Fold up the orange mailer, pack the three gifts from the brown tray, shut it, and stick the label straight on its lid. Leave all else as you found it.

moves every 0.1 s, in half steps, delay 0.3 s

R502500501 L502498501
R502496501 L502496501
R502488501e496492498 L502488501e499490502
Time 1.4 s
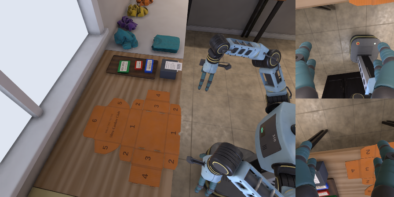C555 R578662396500600500469500405112t519434631i519566631m481566631r481434631e649634405 L555670280500600500531500595112t519566631i519434631m481434631r481566631e611641235

R504476502e498478499 L502478501e499478502
R504464500e499464502 L504464502e497462501
R504452500e498452499 L504450500e499452502
R504438502e495448496 L504438500e498444504
R502430501e492446492 L502428501e497440507
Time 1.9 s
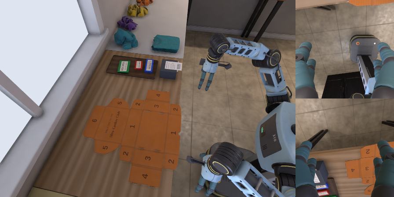C555 R577660396501600500469500405112t519434631i519566631m481566631r481434631e648633405 L555668280500600500531500595112t519566631i519434631m481434631r481566631e611640235

R502432501e493444495 L502432501e498440506
R502434501e495442496 L502434501e498440506
R502438501e496442498 L502438501e498440504
R504440502e496442498 L502438501e498440504
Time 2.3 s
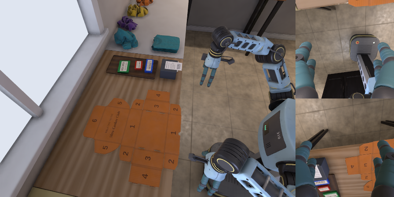C555 R578652396500600500469500405112t519434631i519566631m481566631r481434631e648625404 L555660280500600500531500595112t519566631i519434631m481434631r481566631e611631235

R504444500e497444501 L504442502e499442502
R504442500e498444499 L504442500e499442502
R502444501e498444499 L504444500e497444501
R502442501e496444498 L503442499e497442501
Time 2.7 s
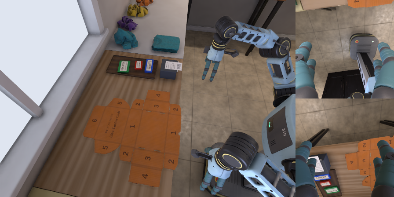C555 R578641396500600500469500405112t519434631i519566631m481566631r481434631e648616404 L555649280500600500531500595112t519566631i519434631m481434631r481566631e611622235

R502442501e496444498 L502440501e497442503
R504440502e496444498 L502440501e498442504
R504444502e497444501 L504442502e497444501
R504442502e498444499 L504442502e499442502
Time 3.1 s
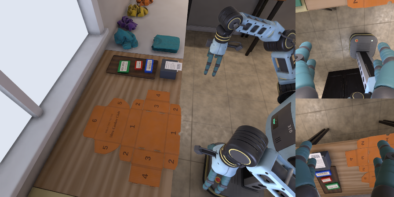C555 R578633396500600500469500405112t519434631i519566631m481566631r481434631e648607404 L555641280500600500531500595112t519566631i519434631m481434631r481566631e611613235

R504444500e497444501 L504444502e497442501
R504440500e496444498 L502440501e498442504
R503442499e498444499 L502442501e497444501
R502440501e496444498 L502440501e498442504
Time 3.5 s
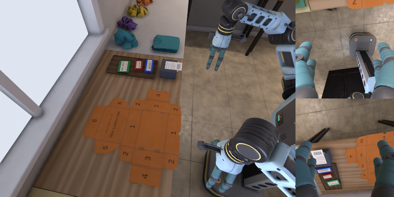C555 R578624396501600500469500405112t519434631i519566631m481566631r481434631e648598404 L555631280500600500531500595112t519566631i519434631m481434631r481566631e611604235

R502444501e497444501 L504442500e497442501
R504450502e500444504 L504448500e498444499
R504462502e501450507 L504460500e499452497
R504474502e502466505 L502474501e498466499
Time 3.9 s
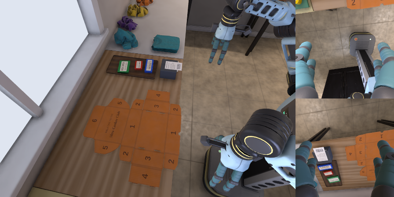C555 R578614396500600500469500405112t519434631i519566631m481566631r481434631e648589404 L555622280500600500531500595112t519566631i519434631m481434631r481566631e611595235

hold
hold
hold
hold
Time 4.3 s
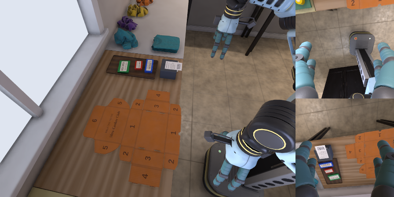C555 R578608396500600500469500405112t519434631i519566631m481566631r481434631e649580405 L555615280500600500531500595112t519566631i519434631m481434631r481566631e611586234

hold
hold
B505501502
B514503505
B525505508
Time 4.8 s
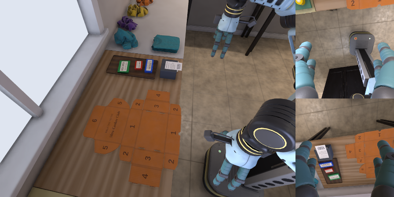C555 R578607396500600500469500405112t519434631i519566631m481566631r481434631e649580405 L555615280500600500531500595112t519566631i519434631m481434631r481566631e611586235

B534507511
B543509514
B549511517
B553512518
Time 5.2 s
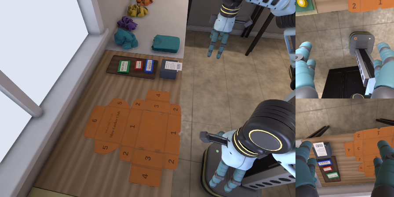C555 R568607395500600500471500404112t519434631i519566631m481566631r481434631e638580405 L548615278500600500529500596112t519566631i519434631m481434631r481566631e604586234

B555512519
B555512519
B553511518
B549510517
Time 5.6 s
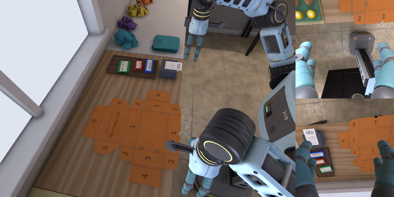C555 R545607392501600500475500403112t519434631i519566631m481566631r481434631e619580405 L530615274500600500525500597112t519566631i519434631m481434631r481566631e592586233

B543509515
B536508512
B526506509
B516503506
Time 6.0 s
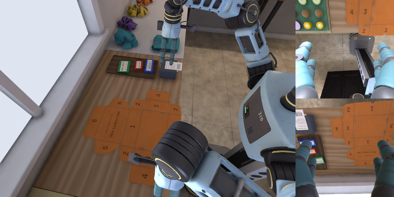C555 R520607387501600500480500402112t519434631i519566631m481566631r481434631e593580404 L511615269500600500520500598112t519566631i519434631m481434631r481566631e574586230

hold
hold
hold
hold
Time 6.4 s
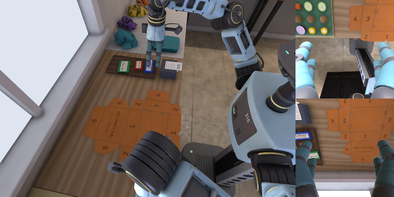C555 R509607384501600500482500402112t519434631i519566631m481566631r481434631e579579403 L502615265500600500518500598112t519566631i519434631m481434631r481566631e566586228

hold
hold
L502500501
hold
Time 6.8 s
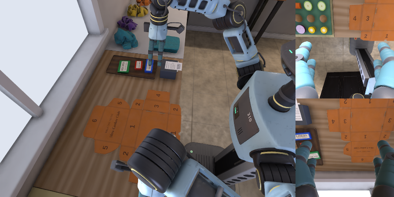C555 R510607384500600500482500402112t519434631i519566631m481566631r481434631e579580403 L504615266500600500518500598112t519566631i519434631m481434631r481566631e565586229

hold
hold
hold
R517530501500460500500t500502500i500498500m500498500r500502500 L513530514510500498500t500498500i500502500m500502500r500497500e495526476
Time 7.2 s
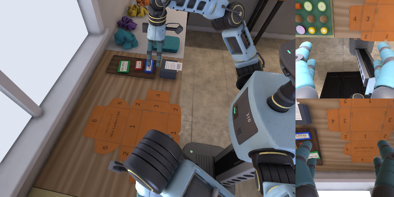C555 R509607384501600500482500402112t519434631i519566631m481566631r481434631e579580403 L503615266500600500518500598112t519566631i519434631m481434631r481566631e565586229

R532558501500420500500t500512500i500488500m500488500r500512500 L525560528521500496500t500488500i500512500m500512500r500488500e493554451
R548584501500384500500 L537586540530500496500t500488500i500512500m500512500r500488500e490580433
R552592501499372502500t500511500i500489500m500489500r500511500 L542592544535500495500t500489500i500511500m500511500r500489500e492592431
R552596501500366500500t500511499i500490499m500490499r500510499 L542596544535500493500t500489500i500511500m500511500r500489500
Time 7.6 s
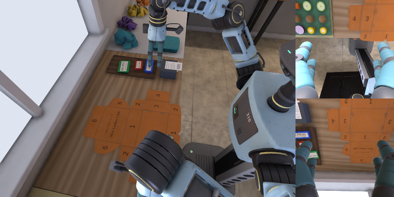C555 R510609384501600500490500400112t519436631i519564631m481564631r481436631e579580403 L504617267501600502518498598112t519564631i519435631m481435631r481564631e565587228

R552596501498366499500t500511500i500489500m500489500r500511500 L542598544535500493500t500489500i500511500m500511500r500489500
R551596502499366502500t500511500i500489500m500489500r500511500 L540600543535500493500t500489500i500511500m500511500r500489500
R551598502498368506500t500505500i500490500m500490500r500510500 L538600543533500495500t500496500i500510500m500510500r500490500
R553604503494370515500t500505500i500496500m500496500r500504500e533558581 L537602540533498495500t500496500i500504500m500504500r500496500
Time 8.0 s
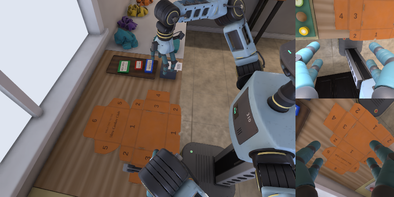C555 R519626384500600501563501422078t519454631i519548631m481548631r481452631e585584419 L510634274504598522518478596079t519546631i519452632m481452632r481548631e564603216

R553610503488374523500i500496500m500496500r500504500 L536602537531498494500t500497500i500504500m500504500r500496500
R552618505481376535500t500507499i500490499m500490499r500510499 L534604537528500495500t500492499i500511499m500511499r500489499
R552624505473380543500t500501500i500498500m500498500r500502500 L533606534528500495500t500498500i500502500m500502500r500498500
R550628504468382549500 L531606533526500496500t500491499i500514498m500514498r500486498
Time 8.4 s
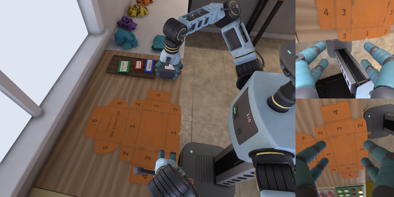C555 R526642384495600496598505482063t519461631i519540631m481540631r481460631e590593432 L516650281507592538516461591064t519540631i519460632m481460632r481540631e567614209

R550630504465382552500 L531606533526500496500t500502500i500497500m500497500r500503500
R550630504465382552500 L531606533526500496500e517554486
R550630504464382554500e596614535 L530608530526500496500
R548630505464384554500e574590521 L530608530526500496500r500504500
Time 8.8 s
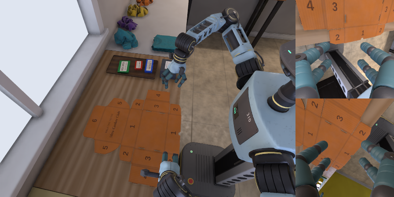C555 R533662385480594472586530542059t519462631i519537631m481537631r481463631e603613448 L521666287509585551515448584048t519533631i519469631m481469631r481531631e570623205

R543624506465390552500e544560510 L528602527523498497500e504530495
R533592505475420539500e518536503 L522574520516498498500e502524496
R518552503485454524500e504518502 L512542512e501516498
R508520501 L506516502504500500500e501506498
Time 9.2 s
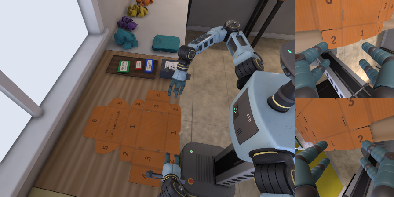C555 R540679384482582445542557571060t519462631i519538631m481538631r481462631e615627452 L525681291512578561514438577059t519538631i519463631m481463631r481537631e572629204

L504504500e498502499
Le500500500
hold
hold
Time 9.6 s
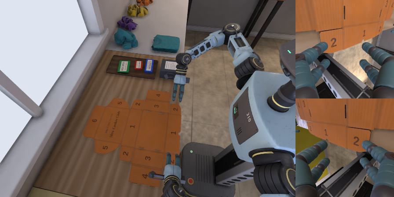C555 R543689384488574434513567573060t519462631i519538631m481538631r481462631e617631453 L527689294512575565513433574059t519538631i519463631m481463631r481538631e572631204

hold
hold
R503498499 L502498501
hold
R504498500
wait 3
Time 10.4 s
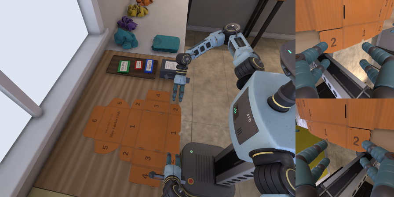C555 R543689384488574434513567573060t519462631i519538631m481538631r481462631e617631453 L527688294512574566513433573059t519538631i519463631m481463631r481538631e572632204

R497534497501498498500 L503534503
R494564493 L504566506500498500500
R495574491 L503574508
R497558492 L501558507
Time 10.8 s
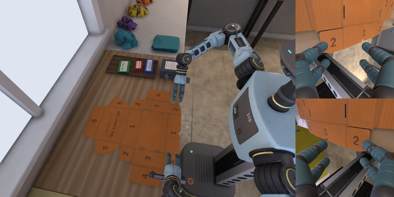C555 R543689384488574434513567573060t519462631i519538631m481538631r481462631e617631453 L527689294512574566513433573059t519538631i519463631m481463631r481538631e572631204

R500532489 L502532510
R502514486e488500502 L507514514e489508506
R501502483e487504499 L507504518
R499498482 L506498518
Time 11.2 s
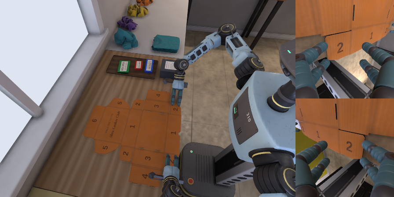C555 R542699383489574434513567573060t519462631i519538631m481538631r481462631e612631452 L526699295512574566512433573059t519538631i519463631m481463631r481538631e569632205

R497494486 L503494514
R500488489 L502488510
R499482491i500498500m500498500 L503482508502500501500
R502472490i500496500m500496500 L503472508
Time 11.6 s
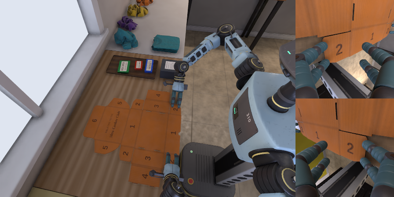C555 R542700381489575434513567573061t519462631i519539631m481539631r481462631e611632452 L527700297512575566512433574060t519538631i519461631m481461631r481538631e567633206

R501462487i500495500m500495500 L506462511i500504500m500505500
R500454480i500494500m500493500 L507452518i500506500m500506500
R497448471i500493500 L508448527i500507500m500507500
R497448462i500492500m500491500 L508446536i500508500m500508500
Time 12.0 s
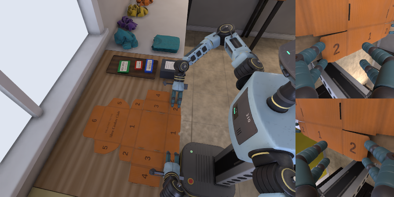C555 R541697380489575435513566574064t519462631i519542631m481542631r481462631e610632452 L527697298511575565513434574064t519538631i519458631m481458631r481538631e567633206

R495450452i500490500 L510450548i500509500m500509500
R494456443m500489500 L510456557i500510500m500510500
R491466435i500490500m500490500 L514466565i500510500m500510500
R491476429m500492500 L513476571m500508500
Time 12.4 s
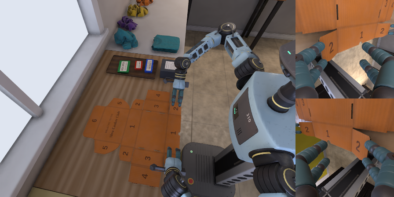C555 R541689377489576436513565574064t519462631i519542631m481542631r481462631e610630452 L528689301511575565513434574064t519538631i519458631m481458631r481538631e567631206

R490488426m500497500 L514488574
R489496424i500501500m500501500 L515496576i500499501m500499501e442476543
R490508422i500504501m500504501e433480478 L515508576i500496501m500496501
R490518426495500502500i500505501m500505501 L517518572504500500500i500494501m500495501
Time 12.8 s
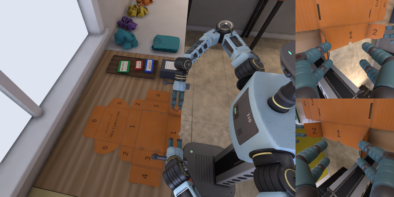C555 R539683368489576435513565574052t519462631i519531630m481531630r481462631e604627451 L529683311511575565513434574052t519538631i519469630m481469630r481538631e562628209

R494530439486500503500i500506501m500506501 L513530560513500499500i500494500m500494500
R496538453476500505500i500505500m500505500 L513538547525500498500
R499544467465500507500 L510544533535500495500i500497500
R501550478459500509500 L507550520542500494500m500498500
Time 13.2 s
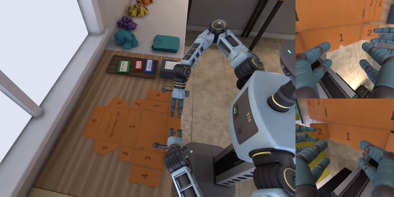C555 R537685355489574433513567573056t519462631i519535631m481535631r481462631e592624447 L532685324512574566512433573057t519538631i519465631m481465631r481538631e551626217

R499550491460500507500 L502550510540500493500
R501548498466502507500 L499548502535498493500
R501534503476502505500 L501534498525498498500
R503514503490502502500 L502514496512498498500
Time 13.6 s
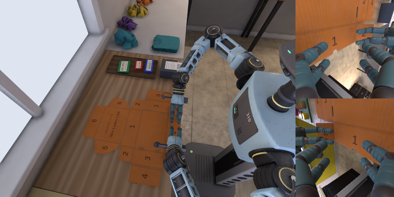C555 R536691350488561422510579560060t519462631i519538631m481538631r481462631e591630447 L533691328514561578511421560059t519538631i519463631m481463631r481538631e550632218

R504476502509500499500 L503476497490500502500
R503444503528500497500e494470498 L502444496472500505500e485430509
R504422515540500493500e490410498 L498422484460500507500e485438509
R502416536544502493500 L493416466457500508500
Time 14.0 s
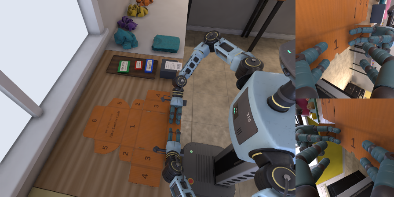C555 R536696350486551415509586550060t519462631i519538631m481538631r481462631e594640448 L532696328515551585509414550059t519538631i519462631m481462631r481538631e553641216

R489422567537502494500 L469424441462498508500e517436490
R471436592528500497500 L441438420472498505500e525448482
R446462610519500497500 L415462414483500504500e522468485
R430488613 L397486416491500501500
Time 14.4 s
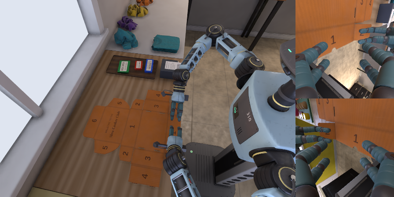C555 R537685353488567427511574566060t519462631i519538631m481538631r481462631e593630448 L532685325513566574511425565059t519538631i519462631m481462631r481538631e552632216

R414512609 L384512426
R403528600e461504485 L375528436
R392538589e440510477 L371538451
R384542577e425510466 L367542465
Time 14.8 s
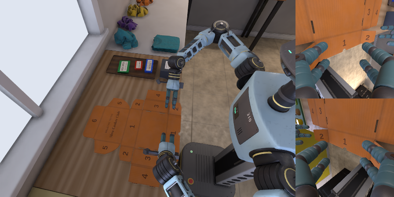C555 R527680372489574434513567573060t519462631i519538631m481538631r481462631e597626449 L516680311511574566512433573059t519538631i519462631m481462631r481538631e555626214

R378546565 L363544478499500502500
R373548558 L360548486
R371548553 L358548491e422530601
R375546549 L365546494
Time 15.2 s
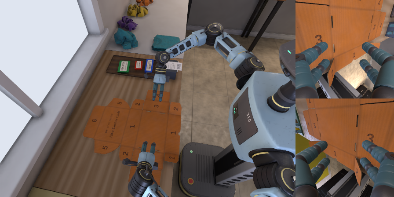C555 R512685384490574434513567573060t519462631i519538631m481538631r481462631e590627446 L498685305512574566512433573059t519538631i519462631m481462631r481538631e550628218

R410534533 L403534498
hold
hold
R500500500
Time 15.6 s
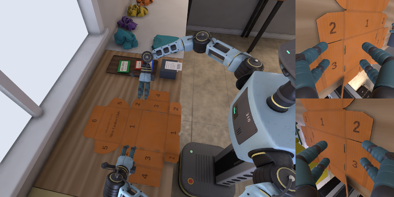C555 R492692392490574434513567573060t519462631i519538631m481538631r481462631e574632436 L476692303513574566512433573059t519538631i519462631m481462631r481538631e538632232

hold
hold
hold
hold
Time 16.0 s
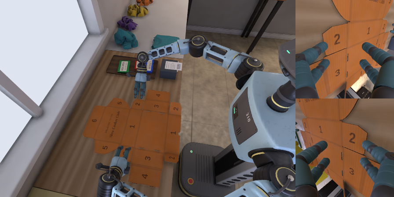C555 R488694394489574434513567573060t519462631i519538631m481538631r481462631e569634431 L472694303512574566513433573059t519538631i519462631m481462631r481538631e535634239

R499512497 L498512504
R498524495 L497524507
R498532495 L496534509
R498532495 L499532508
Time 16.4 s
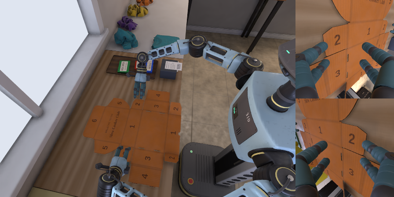C555 R487694394489574434513567573060t519462631i519538631m481538631r481462631e569635431 L472694303511574566513433573059t519538631i519462631m481462631r481538631e535635239

R500522489 L502524510
R500510485 L507510514
R500502480 L507502518
R500498480 L507498518
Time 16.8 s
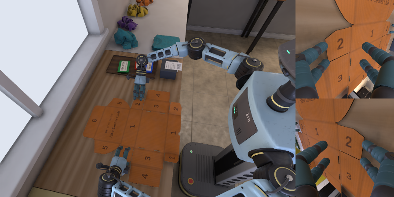C555 R486700393489574434513567573060t519462631i519538631m481538631r481462631e567637429 L471699305511574566512433573059t519538631i519462631m481462631r481538631e534638242

R500494485 L504494515
R500488489 L504490511
R502480490 L505482509500502500500
R502472490i500497500m500497500 L505472509i500503500m500503500
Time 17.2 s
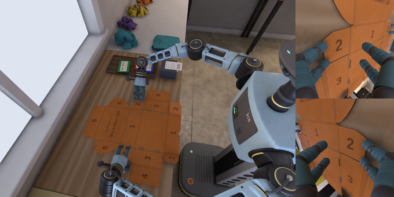C555 R486700391489574434513567573061t519462631i519539631m481539631r481462631e567638429 L471700307511574566513433573061t519538631i519461631m481461631r481538631e534638242

R502460486i500495500m500495500 L505460513m500505500
R500452480i500494500m500494500 L507452518i500506500
R499446471i500493500m500493500 L508446527m500506500
R497446462m500492500 L510446537i500508500m500508500
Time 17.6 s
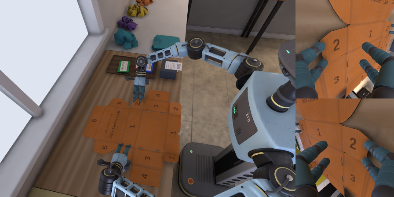C555 R486697390489575435513566574064t519462631i519542631m481542631r481462631e567636429 L471697308511575565513434574064t519538631i519458631m481458631r481538631e534636242

R495450450i500492500 L512448549i500509500
R494456447i500491500m500491500 L513456551i500509500m500509500
R499474476 L507474525i500509500m500509500
R505498513i500494500m500494500 L501498487m500506501
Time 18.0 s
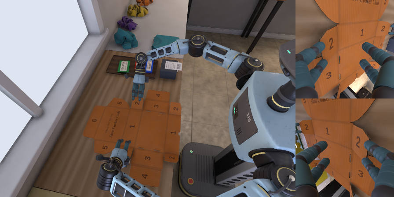C555 R485689387489575435513566574063t519462631i519541631m481541631r481462631e567633429 L472689311511575565513434574064t519538631i519458631m481458631r481538631e534633242

R512530553 L494530447
R517552572i500501501m500502501 L492552427i500499500m500499500e504526486
R516550559i500504501m500504501 L494548439i500496500m500496500
Ri500505500m500505500 L497532462i500495500m500495500
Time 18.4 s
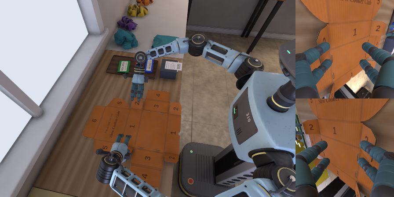C555 R485685384489575435513566574055t519462631i519533631m481533631r481462631e566630428 L472685314512575565513434574055t519538631i519467631m481467631r481538631e533631243

R505512513
hold
hold
hold
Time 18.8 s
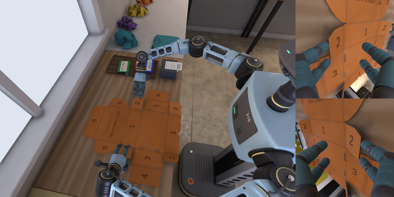C555 R486692393489574434513567573059t519462631i519537631m481537631r481462631e568634430 L471692305512574566513433573058t519538631i519464631m481464631r481538631e534634240

hold
R501502494500502500500 L504502506
R499504487 L505506513
R499506482 L507508518500498500500
R499506482 L507506520
R501498483 L506498518
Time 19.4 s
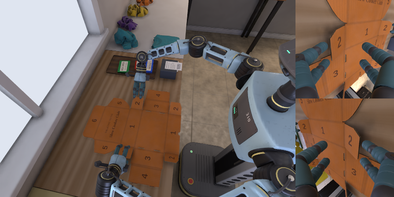C555 R486692393489574434513567573060t519462631i519538631m481538631r481462631e568635431 L471693305512574566513433573059t519538631i519463631m481462631r481538631e534634240

R501488483 L506488516
R499472476e494482493 L508472523
R496460463 L509458534
R493454449 L511452550
